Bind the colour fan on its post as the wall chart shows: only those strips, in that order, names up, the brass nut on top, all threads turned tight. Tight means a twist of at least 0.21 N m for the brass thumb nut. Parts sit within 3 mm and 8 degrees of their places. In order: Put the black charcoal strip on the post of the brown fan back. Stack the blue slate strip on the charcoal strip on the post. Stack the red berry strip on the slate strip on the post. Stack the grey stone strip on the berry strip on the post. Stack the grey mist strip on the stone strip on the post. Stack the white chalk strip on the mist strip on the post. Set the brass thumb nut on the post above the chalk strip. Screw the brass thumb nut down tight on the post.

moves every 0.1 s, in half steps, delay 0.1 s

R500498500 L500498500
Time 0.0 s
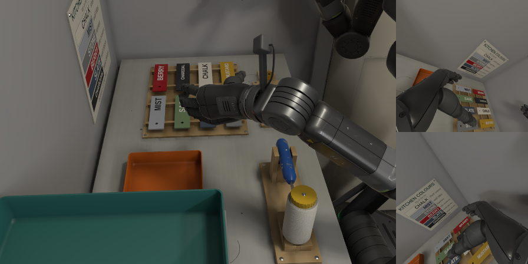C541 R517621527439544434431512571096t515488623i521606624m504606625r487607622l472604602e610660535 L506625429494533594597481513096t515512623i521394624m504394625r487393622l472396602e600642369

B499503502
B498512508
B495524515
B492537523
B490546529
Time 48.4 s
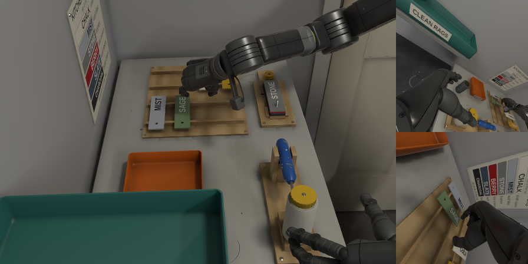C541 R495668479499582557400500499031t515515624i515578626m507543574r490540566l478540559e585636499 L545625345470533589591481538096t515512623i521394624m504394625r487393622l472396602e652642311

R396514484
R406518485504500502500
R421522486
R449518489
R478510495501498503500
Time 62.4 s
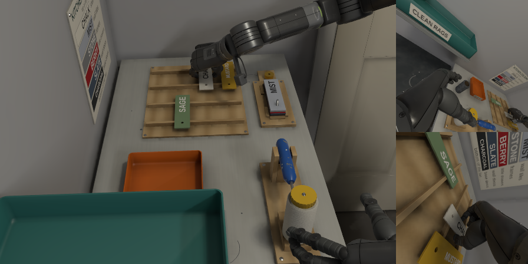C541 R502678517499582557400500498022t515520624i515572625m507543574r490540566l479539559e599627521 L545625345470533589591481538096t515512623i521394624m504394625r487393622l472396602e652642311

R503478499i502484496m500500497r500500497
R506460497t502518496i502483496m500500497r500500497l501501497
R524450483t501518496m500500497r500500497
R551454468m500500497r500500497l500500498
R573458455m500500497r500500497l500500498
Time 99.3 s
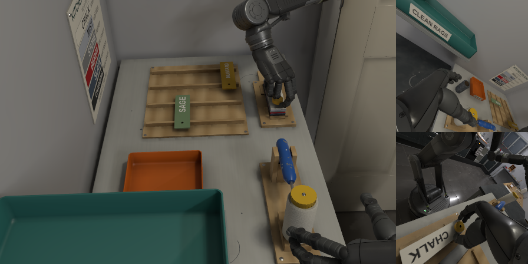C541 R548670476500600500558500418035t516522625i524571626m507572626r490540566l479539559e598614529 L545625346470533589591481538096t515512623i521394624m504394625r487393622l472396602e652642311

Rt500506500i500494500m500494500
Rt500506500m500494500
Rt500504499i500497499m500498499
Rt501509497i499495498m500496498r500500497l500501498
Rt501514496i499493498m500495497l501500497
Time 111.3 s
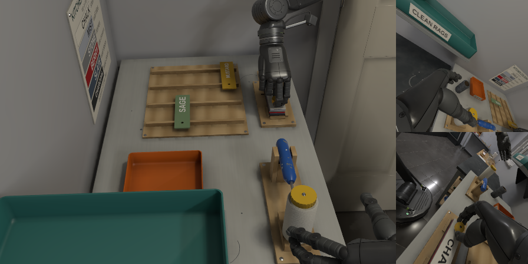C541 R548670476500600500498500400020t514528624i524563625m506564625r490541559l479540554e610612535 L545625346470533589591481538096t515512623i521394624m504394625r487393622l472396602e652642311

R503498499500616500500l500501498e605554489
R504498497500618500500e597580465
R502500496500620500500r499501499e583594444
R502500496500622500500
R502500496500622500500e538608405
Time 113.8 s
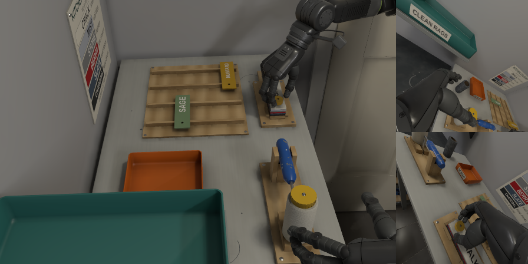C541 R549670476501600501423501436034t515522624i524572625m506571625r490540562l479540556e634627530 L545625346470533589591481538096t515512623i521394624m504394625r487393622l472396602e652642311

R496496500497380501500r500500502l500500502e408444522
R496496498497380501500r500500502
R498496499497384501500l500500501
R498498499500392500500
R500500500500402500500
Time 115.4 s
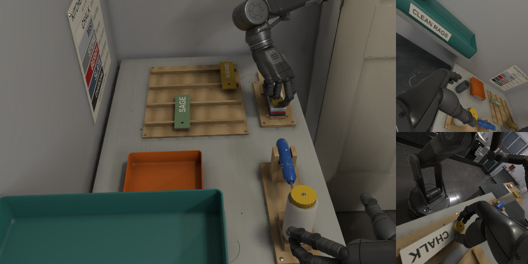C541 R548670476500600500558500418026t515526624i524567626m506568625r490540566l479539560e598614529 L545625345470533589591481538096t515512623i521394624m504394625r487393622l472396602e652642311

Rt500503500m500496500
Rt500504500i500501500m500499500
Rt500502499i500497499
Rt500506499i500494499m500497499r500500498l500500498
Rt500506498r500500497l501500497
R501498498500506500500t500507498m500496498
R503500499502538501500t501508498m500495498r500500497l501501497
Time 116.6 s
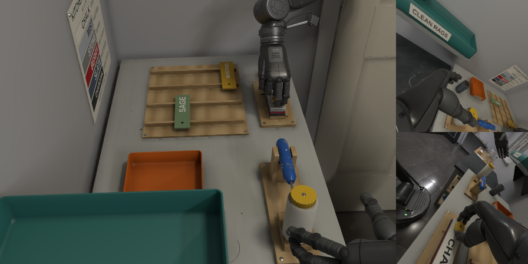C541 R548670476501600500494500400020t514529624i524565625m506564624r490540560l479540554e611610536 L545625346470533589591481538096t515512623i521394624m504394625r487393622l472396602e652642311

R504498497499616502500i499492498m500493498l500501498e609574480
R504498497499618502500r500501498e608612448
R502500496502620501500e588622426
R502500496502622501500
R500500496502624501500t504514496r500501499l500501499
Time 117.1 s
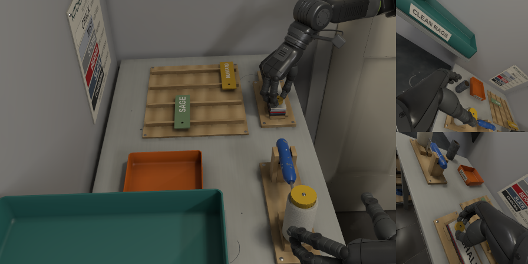C541 R549670476500600500414500449019t514530624i524564625m506564625r490541557l478541552e634628529 L545625346470533589591481538096t515512623i521394624m504394625r487393622l472396602e652642311

R500500496500626500500
R500500496500626500500
R500500496500626500500i498491498r499501499
R500500496501616498500
R500498496501576498500
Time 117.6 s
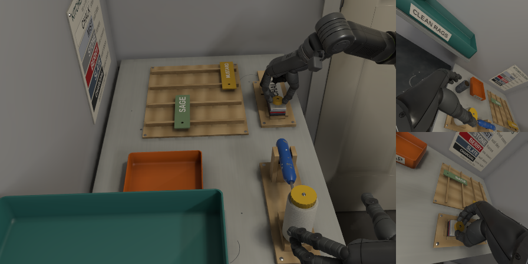C541 R549670476499600499412499548019t516530624i524565625m506564625r490542556l478542551e636652502 L545625345470533589591481538096t515512623i521394624m504394625r487393622l472396602e652642311

hold
Rt502512497i498492498m500495498r500501500
Rt502509497i498494498m500496498
hold
R501500498500498500500t501505499i500497499m500498499
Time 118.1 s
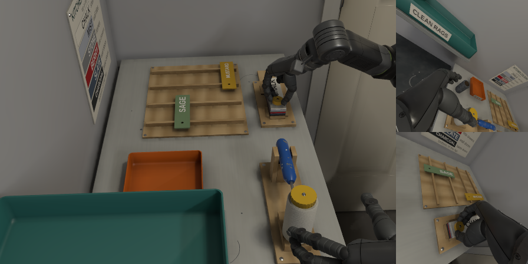C541 R549670476500600500425500567020t515529624i523565625m506564625r490543556l478542551e630657491 L545625345470533589591481538096t515512623i521394624m504394625r487393622l472396602e652642311

R501500498500494500500t500501500i501500500m500500501r500499500
R501498498500482500500t500499500i501501500m500501500
R501496498500464500500t500499500i500501500m500502500
R500496500500436500500t500498500i500502500m500502500
R502496501500406500500t500497500i500503500m500503500
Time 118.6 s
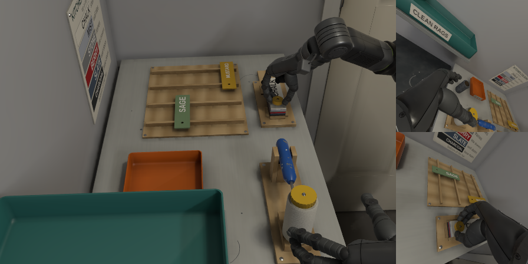C541 R549670476500600500415500553023t515528624i524567625m506567625r490542556l478542551e632656495 L545625345470533589591481538096t515512623i521394624m504394625r487393622l472396602e652642311

R502496501500384500500t500495500i500505500m500505500r500498502l500499501
R502496501500378500500r500499506l501498505
R499496502500378500500i499502500r500499505l500499504
R499496502498376499500r500500504l501498504e468382610
R497496501497378501500t500499501r500500502l501498503
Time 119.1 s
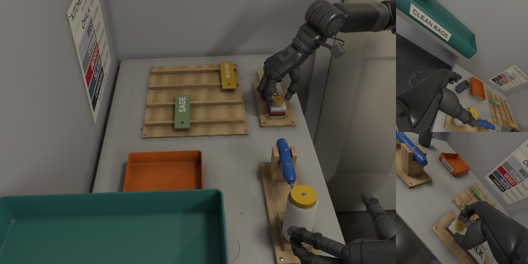C541 R549670476501600501408501461033t515523624i524572625m506572625r490541561l478540555e637636522 L545625346470533589591481538096t515512623i521394624m504394625r487393622l472396602e652642311

R496496500497380501500r500500502l501499503e428412557
R496498500497382501500r500500502
R496498500498378499500r500500502
R496496498500380500500r500500502l500500501e393460498
R498496499499384502500r500500502l500500501
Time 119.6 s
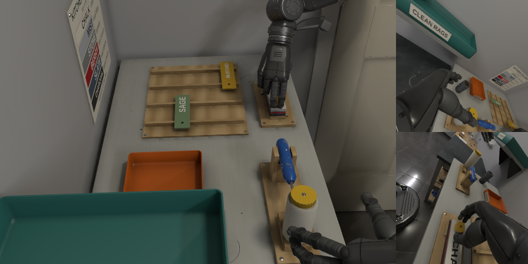C541 R549670476500600500485501401034t515522625i523572625m506572625r490540564l479539558e619616535 L545625346470534589591481538096t515512623i521394624m504394625r487393622l472396602e652642311

R500498500498396499500l500500501
R500500500500412500500
R501500498500436500500
R501500498500464500500
hold
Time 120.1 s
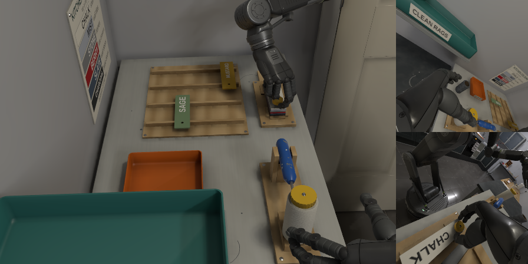C541 R548670476500600500555500417034t515522625i523572625m506572625r490540566l479539559e599614530 L545625345470533589591481538096t515512623i521394624m504394625r487393622l472396602e652642311

hold
hold
Rt500505500i500496500m500496500
Rt500506500i500495500m500491500
Rt500506500i500495500m500495500
Rt500506500i500495500m500495500
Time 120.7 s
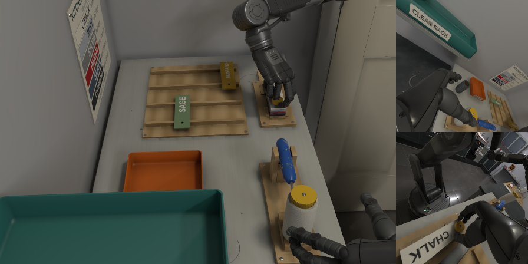C541 R548670476500600500557500418027t515526625i523569625m506568625r490540566l479539559e598615529 L545625346470533589591481538096t515512623i521394624m504394625r487393622l472396602e652642311

Rt500501500i500499500m500499500
Rt500505498i500498499m500497499r500500499
Rt501510497i499496499m500495498r500500497l501500498
Rt501512496i499495498m500494497
R501498498500512500500m500494498r500500497l501501497
R503498499500548500500t501511497i500494499m500494498r500500497
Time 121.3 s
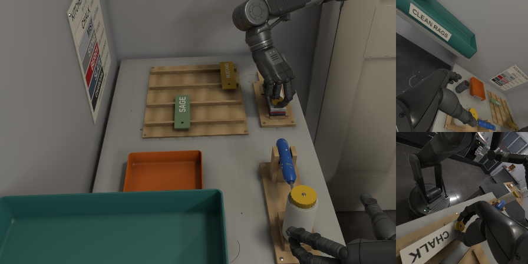C541 R548670476500600500557500418020t515530624i523565625m506565625r490540563l479539558e598615529 L545625346470533589591481538096t515512623i521394624m504394625r487393622l472396602e652642311

R503498499500584500500l501500497e565474540
R505498498500606500500r500500497l500500498
R505498498500610500500t501514496i499494498m500493497l500500498e598504528
R504498497502614501500t502516496i498493498m500492497r500501497l500500498
R504498497502616501500t503517495m500491497l500501498e606548496
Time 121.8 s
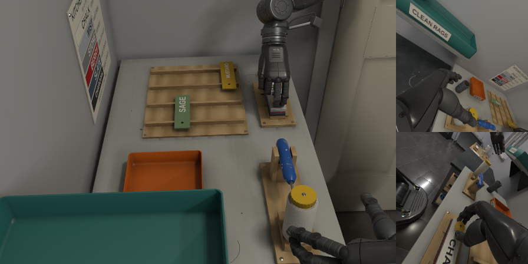C541 R548670476501600500487500401020t514529624i524564625m506565625r490540560l479539554e613611536 L545625346470533589591481538096t515512623i521394624m504394625r487393622l472396602e652642311

R504498497499616502500r500501498l500501498e602570476
R504498497499614502500i499493498r500501498e589584458
R502498496500616500500l500501499
R500498496501618498500e547606418
R500500496500622500500r499501499l500501499
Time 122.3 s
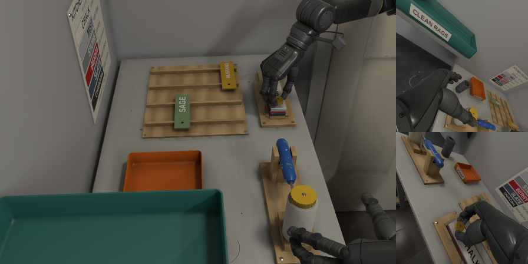C541 R549670476500600500411500455020t515530624i524565625m507565625r490542557l478541551e635627530 L545625345470533589591481538096t515512623i521394624m504394625r487393622l472396602e652642311

R500500496502624501500
R500498496503626499500
R498498495501626498500
R499498493501604498500
R499498493501560498500
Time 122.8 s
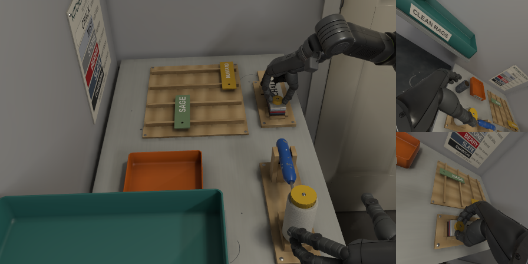C541 R549670476499600499416500554020t515530624i524565625m507564625r490543556l478542551e634652502 L545625345470533589591481538096t515512623i521394624m504394625r487393622l472396602e652642311

hold
hold
hold
R501498498500496500500t502513496i499494498m499493497
R501498498500490500500t501505499i500498499m500497499
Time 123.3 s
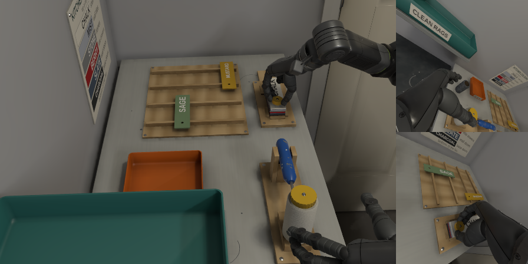C541 R549670476500600500426500567020t515530624i524565625m507564625r490543556l478542551e630656493 L545625345470533589591481538096t515512623i521394624m504394625r487393622l472396602e652642311

R501496498500474500500t500499500i500501500m500501500
R503494499500454500500t500499500i500501500
R502494501500422500500t500498500i500501500m500502500e535452590
R502496501500396500500t500498500i500502500m500502500
R502496501500382500500t500495500i500505500m500505500r500500501l500500501
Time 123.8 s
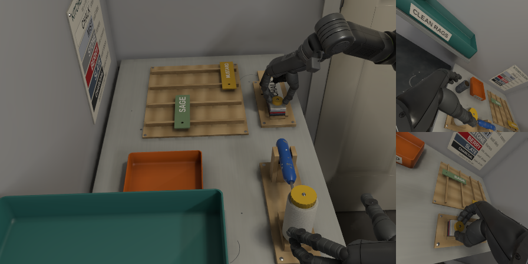C541 R549670476500600500406500533024t516528624i524567625m506567626r490543556l478542551e634652502 L545625345470533589591481538096t515512623i521394624m504394625r487393622l472396602e652642311

R503498499500378500500t499495500m500506500r500500503l500499504
R500498500498378499500i500503500m500504500r500499504l500499503
R498498499498380499500m500501500r500498507l501498505e460382594
R497496501497384501500t500499500r500499504l501499503
R497498501497386501500r500501503l500500503e429422542
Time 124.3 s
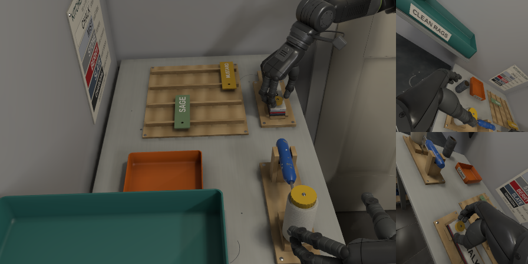C541 R549670476501600501422501437034t515523624i524572625m506572626r490541562l478540556e634626531 L545625346470533589591481538096t515512623i521394624m504394625r487393622l472396602e652642311

R497498501499386502500r500500502l500500502
R496498498500382500500r500500502
R498498499500384500500l501500501
R498498499498392499500r500499501l501500501e402482481
R500498500498404499500r500499501
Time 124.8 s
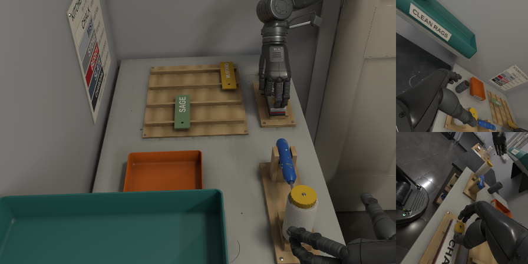C541 R548670476500600501507501400035t515522624i524572625m506572626r490541565l478540558e612610536 L545625346470534589591481538096t515512623i521394624m504394625r487393622l472396602e652642311

R501498498500418500500
R501500498500436500500r500500501
R501500498500464500500
hold
hold
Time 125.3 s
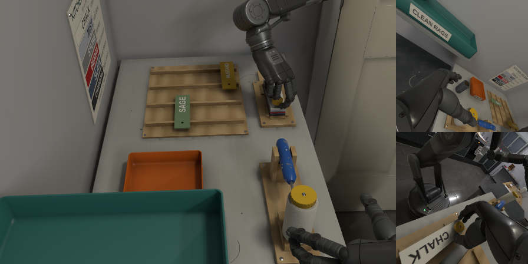C541 R548670476500600500557500418035t515522624i524572625m506572626r490540566l479540559e598613529 L545625345470533589591481538096t515512623i521394624m504394625r487393622l472396602e652643311

R503498499500500500500l500499501
hold
Rt500501500i500499500m500498500
Rt500505500i500495500m500494500
hold
Rt500504500i500495500m500494500
Rt500504500i500495500m500495500
Rt500504500i500495500m500499499
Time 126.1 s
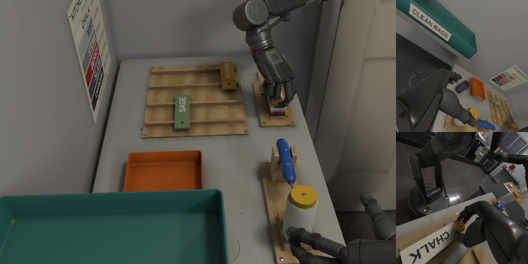C541 R548670476500600500557500418025t515527624i524567625m506567626r490540566l478539560e598613529 L545625345470533589591481538096t515512623i521394624m504394625r487393622l472396602e652643311

R501498498t500501500i500499500m500498499
Rt500507498i499498499m500495498r500500499l500501499
Rt501511496i499496498m499492497r500500497l501500497
Rt501511497l501501497
Rt501511497i499495499m499492498r500500497
R501496498500526500500r500500497l501501497
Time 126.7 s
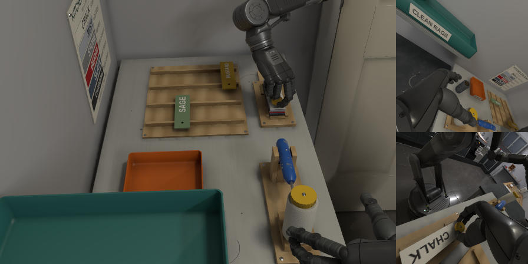C541 R548670476500600500557500418020t515529624i524563625m506565625r490540564l479539558e598614529 L545625346470533589591481538096t515512623i521394624m504394625r487393622l472396602e652643311

R504498497500564500500
R504498497500592500500r500500497l500500498e576486537
R503498499500604500500t500512497m500493497r500500497l500500498e596514527
R503498499500610500500t500514496i500495498m500492497l500500498
R503498499502614501500t500516495i500494498r500501497l500501498
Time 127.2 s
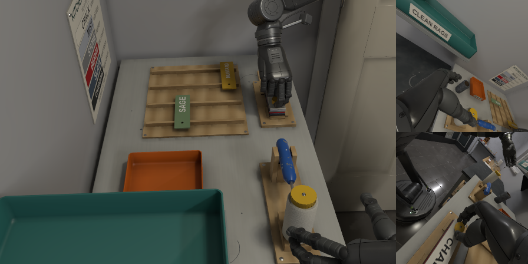C541 R548670476500600500509500400019t515529624i523563625m506564626r490540560l479540554e610612535 L545625346470533589591481538096t515512623i521394624m504394625r487393622l472396602e652642311

R503498499502616501500i499494498m500491496l500501498e603546493
R503498499500616500500m500490496e599578466
R504498497500618500500r500501499l500501499
R502498496500620500500e565602428
R501498498500624500500
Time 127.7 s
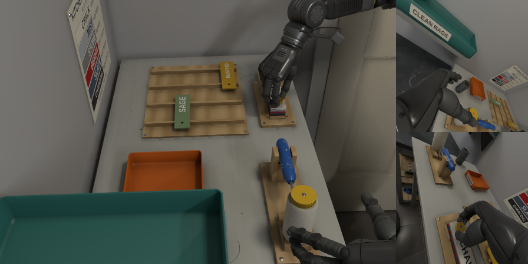C541 R549670476500600500423500436019t514530624i523563625m506565626r490541557l478541551e633625531 L545625345470533589591481538096t515512623i521394624m504394625r487393622l472396602e652642311

R501500498500626500500t502515496r499501499
R501500498501626498500
R500500496501624498500
R500498496501620498500
R502498496501586498500
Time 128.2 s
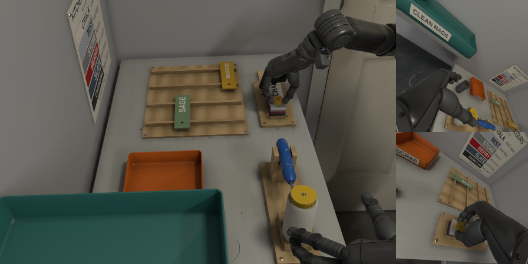C541 R549670476499600499406500534019t515530624i523563625m506564626r490542556l478542551e636651505 L545625345470533589591481538096t515512623i521394624m504394625r487393622l472396602e652642311

R502498496501542498500
Rt500514496m500491496r500501500
Rt500510497i500496499m500492497
R503498499501500498500
hold
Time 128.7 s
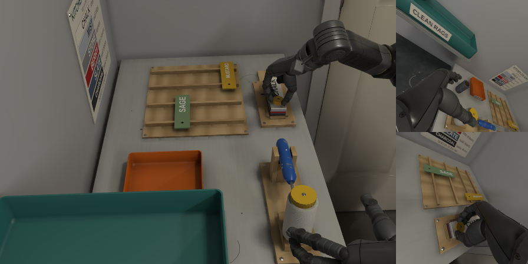C541 R549670476499600499426500567019t515529624i524563625m507564625r490543556l478542551e631657492 L545625345470533589591481538096t515512623i521394624m504394625r487393622l472396602e652642311

Rt500512497i499496499
R501500498t500513497i499495499m499491497
R501500498500498500500t500507498i499498499m500495498
R501500498500494500500t500499500i501500500m501500500
R503498499500482500500i500501500m500501500
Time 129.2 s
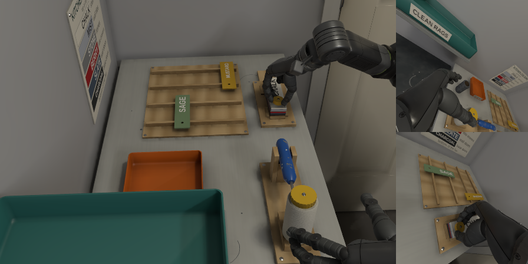C541 R549670476500600500426500567019t515529624i524563625m506565626r490543556l478542551e630657492 L545625345470533589591481538096t515512623i521394624m504394625r487393622l472396602e652642311

R503496499500466500500t500498500i500501500m500501500
R500494500500440500500t500498500i500502500m500502500
R499494502500408500500t500497500i500502500m500502500
R501496503500386500500t500495500i500506500m500506499r500498503l501498502
R502496501500378500500m500504499r500497504l501498503
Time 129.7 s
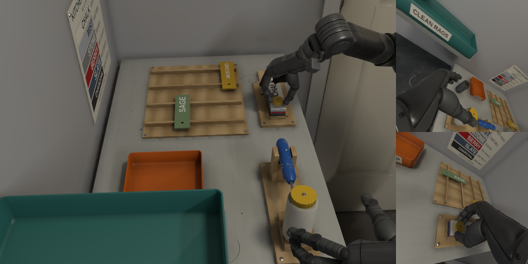C541 R549670476500600500406500533026t516526624i524566625m507568626r490543556l478542551e635651504 L545625345470533589591481538096t515512623i521394624m504394625r487393622l472396602e652642311

R502498501498378499500r500498507l501498506
R500496500497378501500
R497496501497378501500r500500504l500499503e447386585
R496496500499380502500i499500500r500500502l500500502
R496496500499380502500r500500502l500500502e411432533
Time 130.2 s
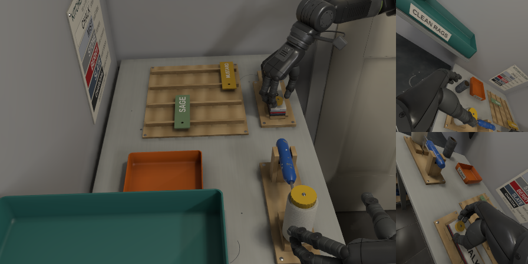C541 R549670476501600501423501436034t515522624i524571625m507572625r490540564l479539557e633625532 L545625346470533589591481538096t515512623i521394624m504394625r487393622l472396602e652642311

R496498500498380499500r500500502
R496496498498380499500
R496496498498386499500
R498498499499396502500e409494471
R500500500499412502500
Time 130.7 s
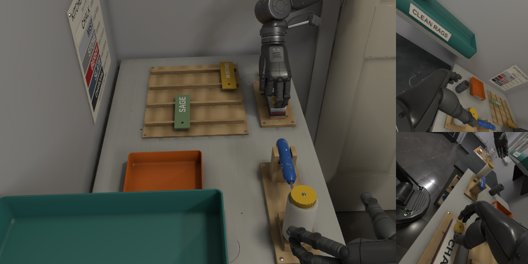C541 R548670476500600500511500401034t515522624i523571625m507572625r490540566l478539559e609611535 L545625346470534589591481538096t515512623i521394624m504394625r487393622l472396602e652643311

R501500498500432500500
R501500498500460500500
R501498498500484500500
hold
hold
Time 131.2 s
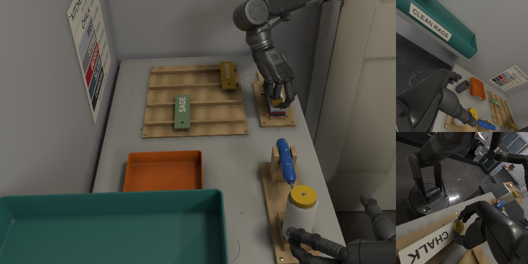C541 R548670476500600500557500418034t515522624i523571625m507572625r490540566l478539559e598614529 L545625345470533589591481538096t515512623i521394624m504394625r487393622l472396602e652642311

hold
Rt500505500i500495500m500495500
Rt500507500i500493500m500493500
Rt500504500i500499500m499498500r500500499
Rt499500500i500499500m500499500r500500501
Rt499503500m500496500
